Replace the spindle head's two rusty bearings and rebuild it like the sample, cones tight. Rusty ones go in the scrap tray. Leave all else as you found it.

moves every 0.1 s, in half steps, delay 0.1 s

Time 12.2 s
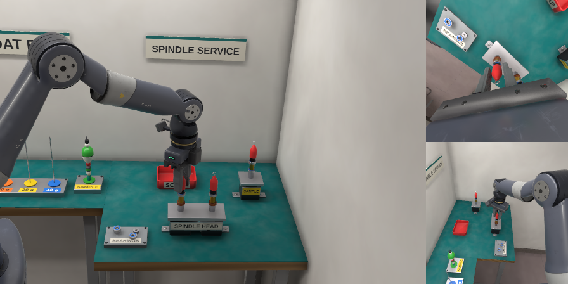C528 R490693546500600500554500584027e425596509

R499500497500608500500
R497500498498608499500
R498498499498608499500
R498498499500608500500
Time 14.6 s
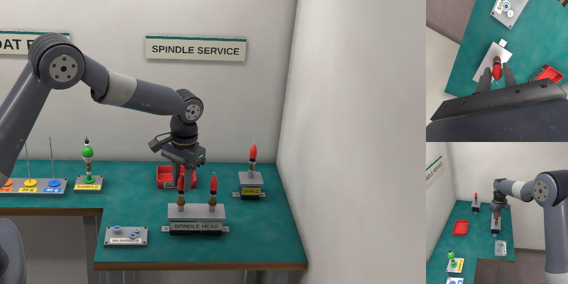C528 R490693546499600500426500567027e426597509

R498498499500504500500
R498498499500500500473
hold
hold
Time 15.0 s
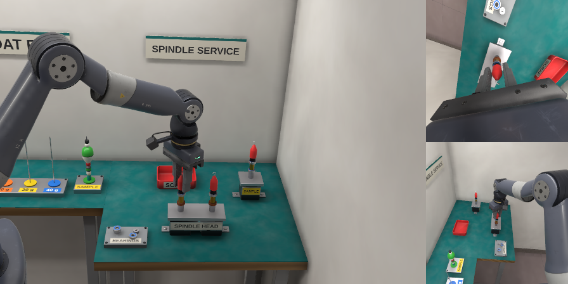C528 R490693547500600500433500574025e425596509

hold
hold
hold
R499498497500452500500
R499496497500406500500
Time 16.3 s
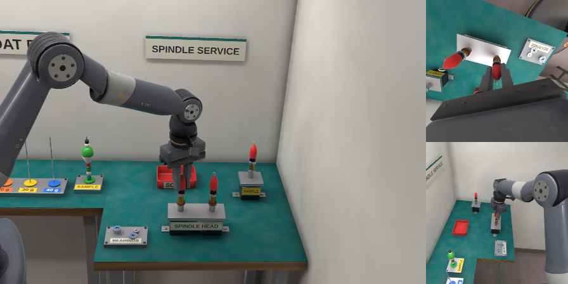C528 R490693547500600500427500431019e425596509

R499492497502390501500
R499492497502390501500
R499492497502390501500
R499492497502390501500
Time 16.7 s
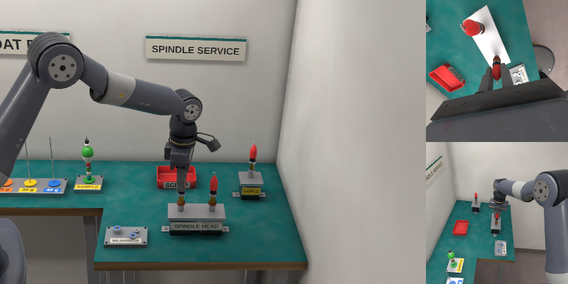C528 R490693546500600500502500400019e425596509

R499492497502388501500
R499492497501390503500
R499492497501390503500
R499492497502390501500
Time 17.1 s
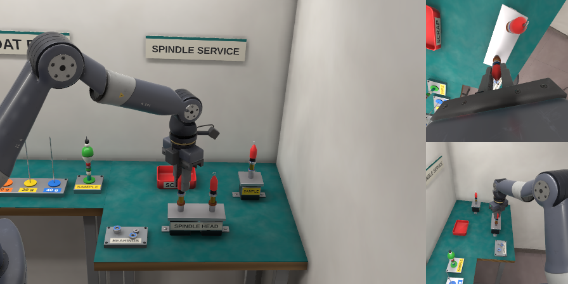C528 R490693546500600500575500434019e425596509

R499492497502390501500
R499492497502390501500
R499492497501390503500
R499492497501390503500
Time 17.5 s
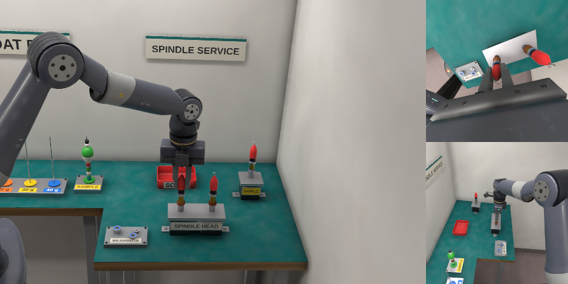C528 R490693546501600499599499511019e425596509

R499492497501388503500
R499492497501390503500
R499492497501392503500
R499492497501390503500
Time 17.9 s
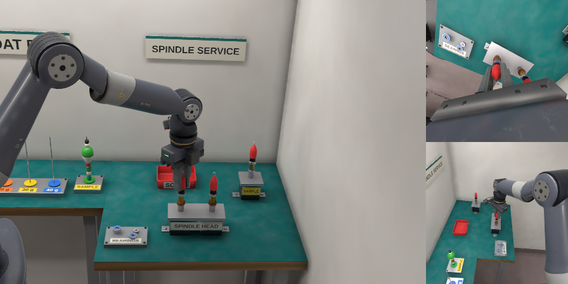C528 R490693546501600500558500581019e425596509

R499492497501390503500
R499492497502398501500
R499492497502436501500
hold
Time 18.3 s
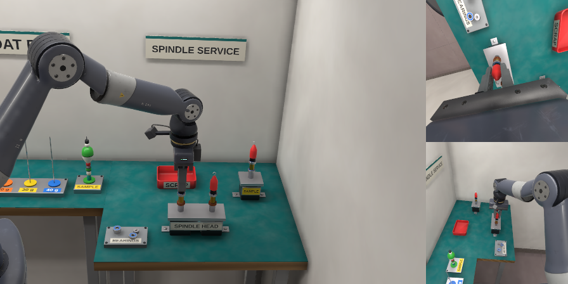C528 R490693546500600500481500598019e425596509

hold
hold
R499496497500516500510
R499498497500536500509
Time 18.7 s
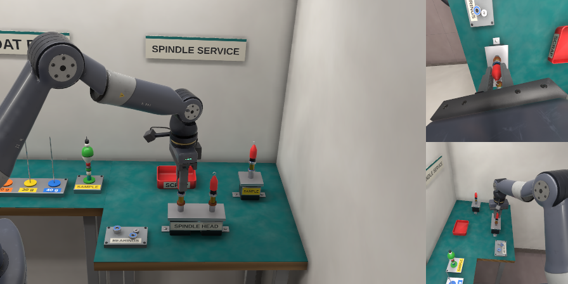C528 R490693546500600500473500596019e425596509

R499498497500566500500
R497502498500592500500
R497502498500606500500
R498500499500608500500
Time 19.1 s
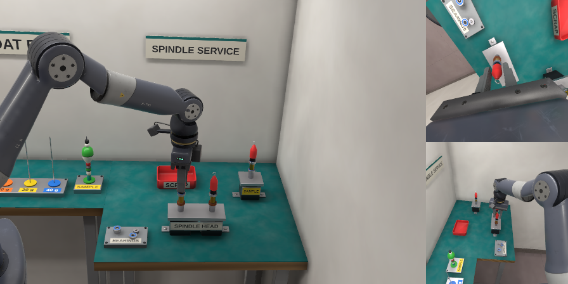C528 R490693546500600500518500598028e425596509

R498498499500608500500
R498498499500606500500
R497498498500608500500
R499498497498608499500
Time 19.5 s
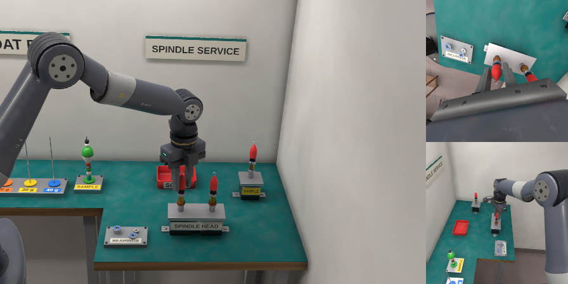C528 R490693546500600500584500554028e425596509

R499498497497606501500
R498500499500608500500
R498500499500606500500
R498498499500608500500
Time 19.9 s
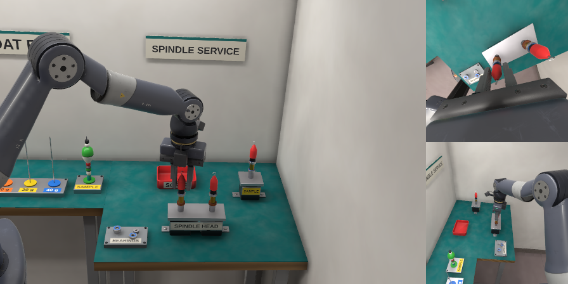C528 R490693546500600500597500476028e425596509

R499498497498608499500
R499498497498608499500
R498498499500606500500
R498498499500608500500
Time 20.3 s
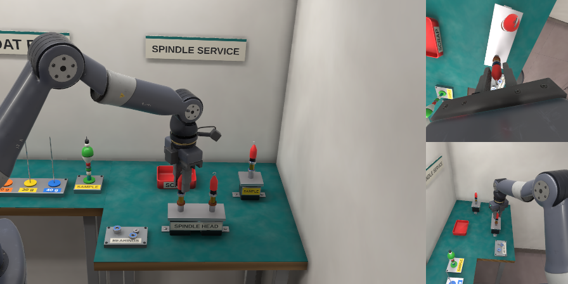C528 R490693546500600499550500413028e425596509

R499498497500606500500
R499498497498608499500
R498498499498606499500
R498498499500606500500
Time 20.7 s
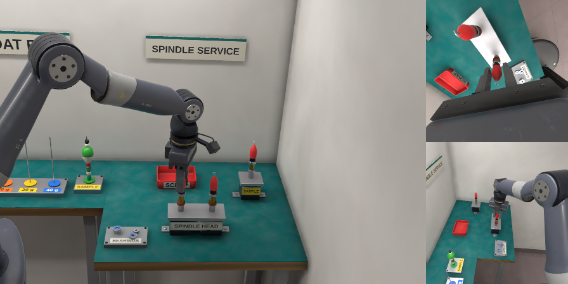C528 R490693546500600500471499404028e425596509

R498498499501606498500
R499498497498608499500
R498498499498608499500
R498500499500608500500
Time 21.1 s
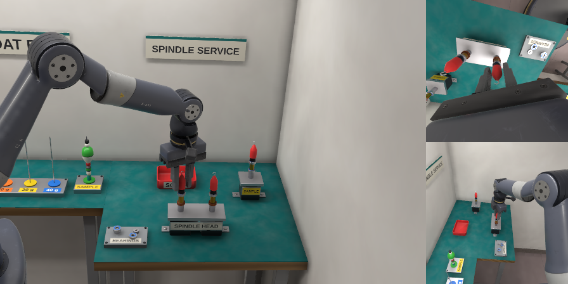C528 R490693546500600500411500455028e425596509

R498498499500608500500
R499498497498606499500
R499498497498608499500
R498498499500600500500
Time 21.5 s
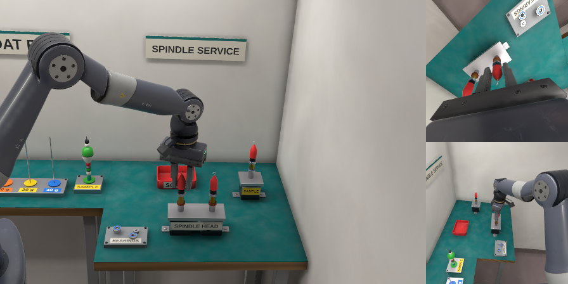C528 R490693546500600500406500534028e425596509

R498498499500562500500
hold
hold
R499500497500500500472
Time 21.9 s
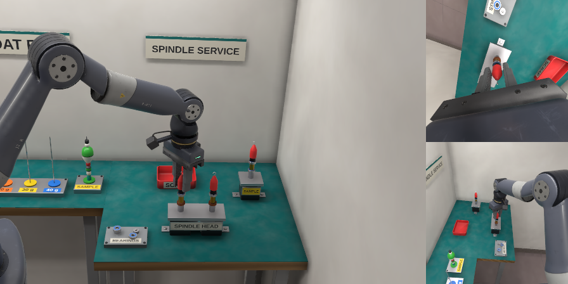C528 R490693546499600500433500574028e425596509

hold
hold
R499498497
hold
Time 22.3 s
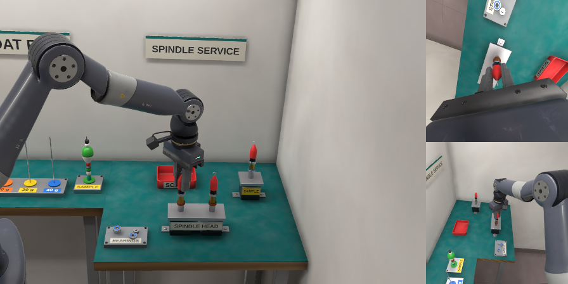C528 R490693546499600500433499574020e425597509

hold
R499496497501454498500
R499494497501408498500
R499494497503390499500
R499492497503390499500
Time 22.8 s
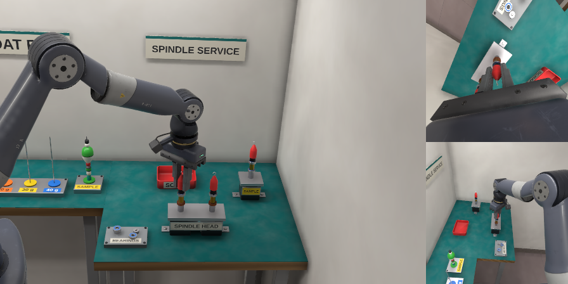C528 R490693546499600499412500548019e425596509

R499492497502388501500
R499492497502390501500
R499492497503390502500
R499492497503390502500
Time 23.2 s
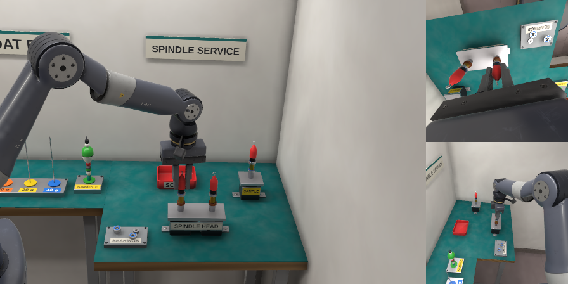C528 R490693546500600499406500466019e425596509

R499492497502390501500
R499492497502390501500
R499492497502390501500
R499492497502390501500
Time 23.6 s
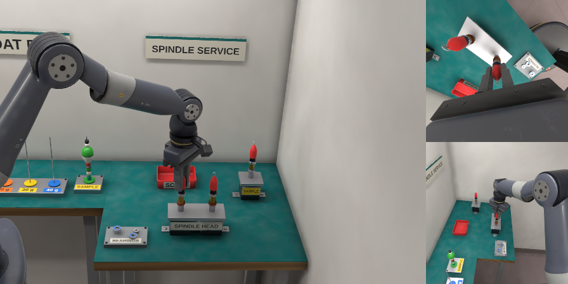C528 R490693546500600500461500408019e425596509

R499492497501390503500
R499492497501390503500
R499492497502390501500
R499492497502388501500
